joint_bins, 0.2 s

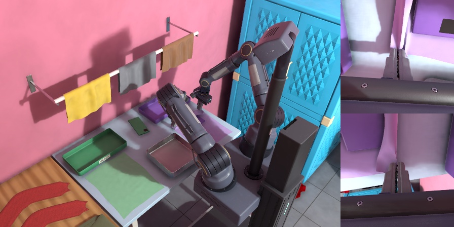R joints 15 48 11 95 -48 37 -61, 531 -251 46, 14 0 -99, 99 2 14, 2. L joints -15 69 17 77 -53 49 -28, 538 -42 33, 13 0 -99, -99 -1 -13, 1. Torso joints 511. Base. Camera -486 996 1351, 54 -53 -65, -69 -72 2

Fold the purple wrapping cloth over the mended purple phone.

122 116 115 152 112 100 147 5 118 118 116 151 113 108 154 0 128 128 128 128
